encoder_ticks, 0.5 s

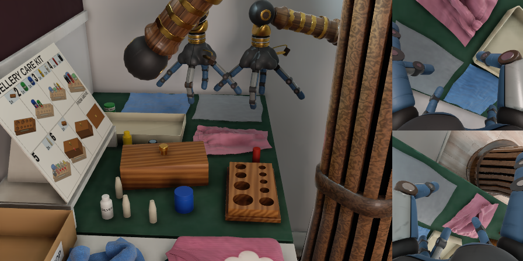R joints 55 36 -108 121 36 -105 -60, 433 -56 103, -2 0 -100, -61 79 1, 123, tips 0 -72 179, 146 0 157, 0 71 179, -146 0 157. L joints 43 41 -89 103 43 -100 3, 584 90 105, -1 -1 -100, -61 79 0, 123, tips 0 72 179, 146 0 157, 0 -71 179, -146 0 158. Torso joints 505. Base. Camera -606 882 652, 75 -49 -44, -55 -83 -1
2677,2453,816,3426,2456,848,1364,123,0,-72,179,146,0,157,0,71,179,-146,0,157,2542,2519,1030,3222,2536,911,2082,123,0,72,179,146,0,157,0,-71,179,-146,0,158,505,0,0,2048

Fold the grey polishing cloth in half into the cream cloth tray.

2664,2495,808,3409,2484,888,1377,123,0,-71,179,145,0,158,0,71,179,-146,0,157,2523,2519,1037,3199,2534,923,2080,124,0,72,179,147,0,157,0,-72,179,-146,0,158,505,0,0,2048
